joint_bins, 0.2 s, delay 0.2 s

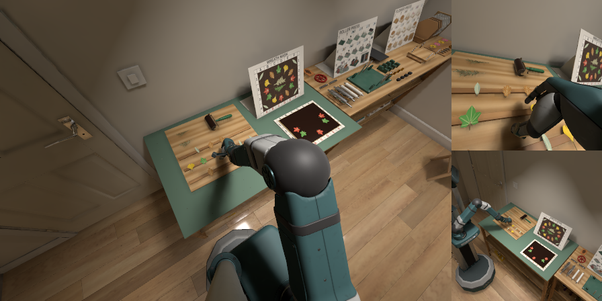R joints -76 45 108 -15 32, 176 590 59, -27 23 -93, 64 77 0, 32, tips 15 14 125, 15 80 126, 7 44 74. Torso joints 653. Base. Head 58 60. Camera -25 230 788, 27 42 -87, 85 -53 0

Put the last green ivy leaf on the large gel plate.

128 128 128 128 128 87 128 128 128 128 128 128 128 128 128 128 107 128 128 128 128
